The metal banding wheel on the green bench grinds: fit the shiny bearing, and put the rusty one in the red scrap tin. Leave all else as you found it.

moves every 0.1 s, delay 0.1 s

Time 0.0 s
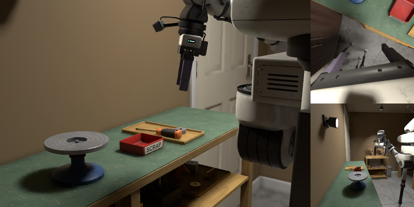C511 R518533489484599495502505600110e606517505

hold
B500498500
B500491500
B500482500
B500473500
B501467500
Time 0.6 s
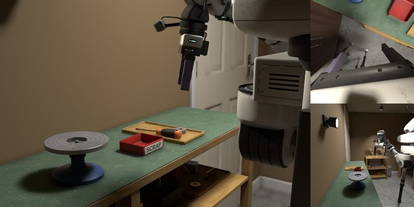C511 R520533491484599495503505600110e608517508

B501462500
B501460500
B500461500
B500465500
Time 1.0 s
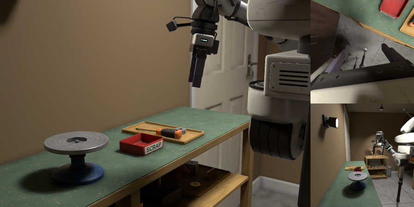C511 R527533501484599495503505600110e617517519

B501470500
B501478500
B500487500
hold
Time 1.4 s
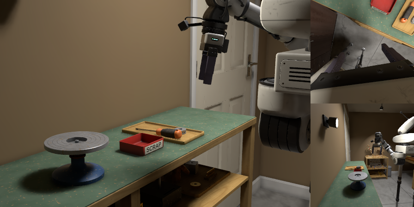C511 R536533514483598495503506600110e624517529

hold
hold
hold
hold
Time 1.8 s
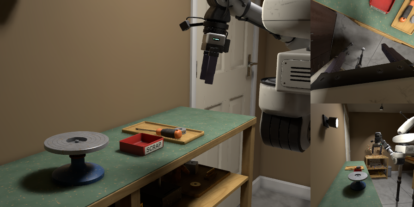C511 R537533514484599495503505600110e625517530

hold
hold
R497503506502493501500
R495506514505485502500e499507504
R490512525509473504500e501508503
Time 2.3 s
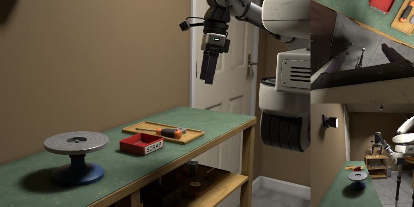C511 R537533515483598496500505600110e625518531

R487515534512464505500e502512504
R485519540515457504500e502514505
R485522542518454503500e503514504
R486523542520453503500e502518505
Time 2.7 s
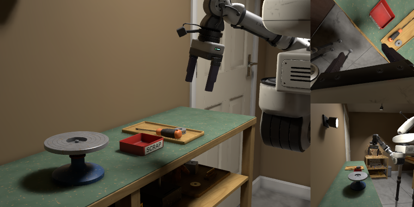C511 R532539527478598501456489589110e625523533

R487524541520453502460e499530511
R488526541521453500460e497537513
R488527540522453499460
R489528539523454499500
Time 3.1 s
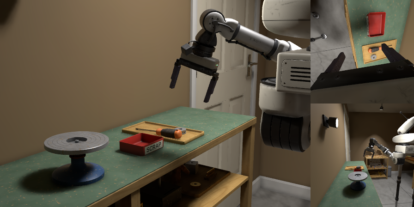C511 R528548542473596510416471547110e625533536

R491530537524455498460
R492532536525455497460
R494533534525456495466
R495533532525458495500
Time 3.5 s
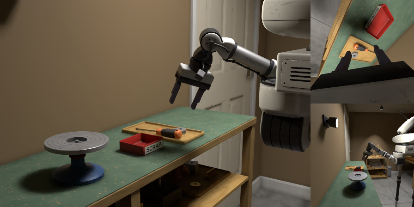C511 R523561559464591521409471470061e625549539

R497531528524463494500
R499524521519472495500
R499516514513481496500
R500508507507490498500
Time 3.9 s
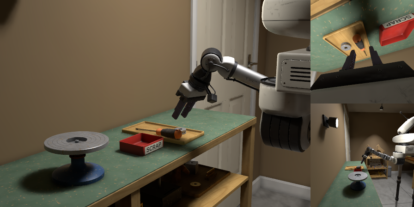C511 R522573569459587528433492426041e627560536

hold
hold
hold
R500500500
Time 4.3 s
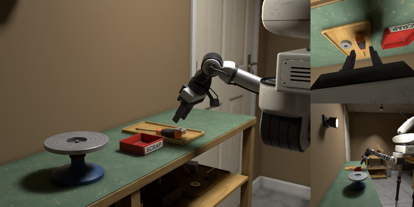C511 R522576572457585530443501418041e628562536

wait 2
R497505503
R494511506499501501500
R490517510499502501500
R489520511499503500500
R489519509500502500500
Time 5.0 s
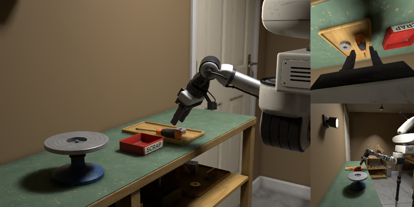C511 R520580574457585530442499419041e627563536

R492517507
R494515506
R494514505
R494513504
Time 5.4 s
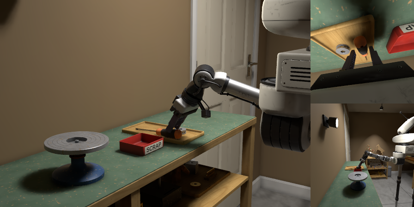C511 R517587577458585531441499420041e624566538

R495512503
R497507502
hold
hold
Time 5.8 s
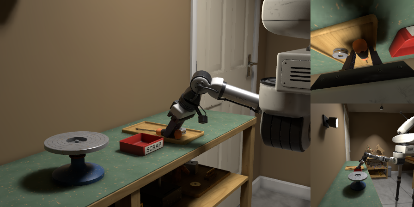C511 R515591579458585531441500420041e623568538

R500500500500500500479
hold
hold
hold
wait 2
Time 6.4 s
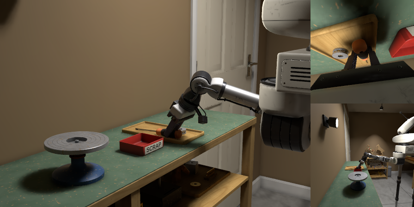C511 R515591579458585531441500420033e623568538

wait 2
R498494497498502501500
R496487493495504503500
R493477487492507505500
R490469482489509506500
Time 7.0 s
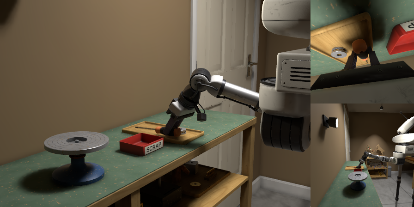C511 R514588577457585529438495422033e622567539

R487465476487510507500e488490508
R484465473486511507500e486491509
R483467469485512507500e485491509
R481469466485512507500
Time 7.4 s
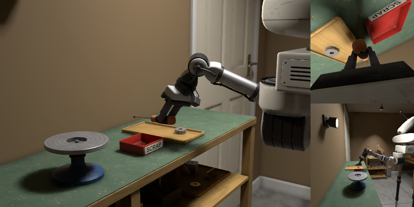C511 R508575567452585520428475435033e618563542

R480472463484511506500
R479475462484511506500
R478477461484511505500
R478477460484511505500
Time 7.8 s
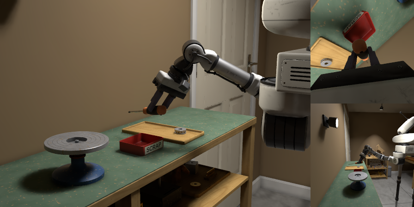C511 R500564553448585510422457455033e610558545

R478475461484511504500
R478475463484511504500
R477474465484511504500
R477474466483511503500
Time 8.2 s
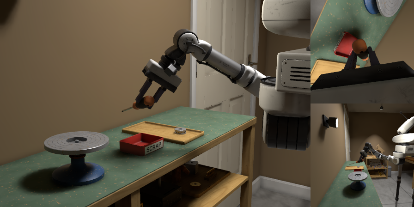C511 R492555539444583501419446475033e601552549

R478473468483511502500
R478473469483511502500
R478473471483511502500
R479474472483510501500
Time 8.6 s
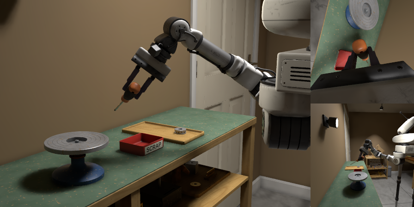C511 R481543525440580490420441504033e591545551

R479474474483510501500
R479474475482510500500
R479476477482510500500
R479477479482509499500
